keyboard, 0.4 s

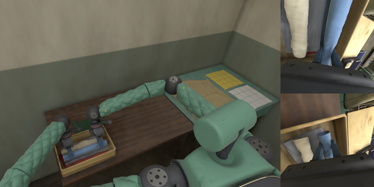R -170 1003 754, 19 92 -35, 45 -40 -80, 25. L -324 1001 666, 19 91 -36, 44 -41 -80, 25. Camera 1073, 5 62 79, 100 -7 0

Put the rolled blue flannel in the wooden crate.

R> a2 f17 w5 x10 L> a2 f17 w5 x10
